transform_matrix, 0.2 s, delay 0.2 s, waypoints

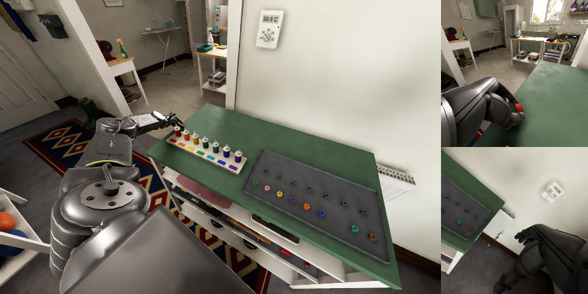R 376 -426 283, 0 0 -100, 100 0 0, 81, tips 13 -10 103, 18 89 104, 3 90 105, -11 90 102, -24 88 86. L 539 672 14, 54 -34 -77, -53 -85 0, 7, tips 13 -25 104, 14 -52 105, 6 -36 61, -8 -34 53, -18 -33 49. Base. Head 38 46. Camera 116 50 560, 55 43 -72, 61 -79 0
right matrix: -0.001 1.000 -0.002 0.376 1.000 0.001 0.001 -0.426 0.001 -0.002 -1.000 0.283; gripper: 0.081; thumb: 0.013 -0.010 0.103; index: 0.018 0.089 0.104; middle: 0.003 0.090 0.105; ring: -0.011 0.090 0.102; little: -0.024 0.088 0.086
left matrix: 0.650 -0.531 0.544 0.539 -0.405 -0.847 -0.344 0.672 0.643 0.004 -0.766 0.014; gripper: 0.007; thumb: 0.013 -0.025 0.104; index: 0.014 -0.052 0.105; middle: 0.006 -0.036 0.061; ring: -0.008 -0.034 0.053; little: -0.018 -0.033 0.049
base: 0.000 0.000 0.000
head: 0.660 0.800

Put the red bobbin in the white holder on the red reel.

right matrix: -0.001 1.000 -0.001 0.375 1.000 0.001 0.001 -0.427 0.001 -0.001 -1.000 0.283
left matrix: 0.653 -0.524 0.547 0.539 -0.400 -0.852 -0.338 0.672 0.643 0.002 -0.766 0.044; gripper: 0.000; thumb: 0.014 -0.035 0.102; index: 0.014 -0.042 0.102; middle: 0.006 -0.036 0.057; ring: -0.008 -0.034 0.051; little: -0.017 -0.033 0.046
base: 0.000 0.001 0.000
head: 0.658 0.800
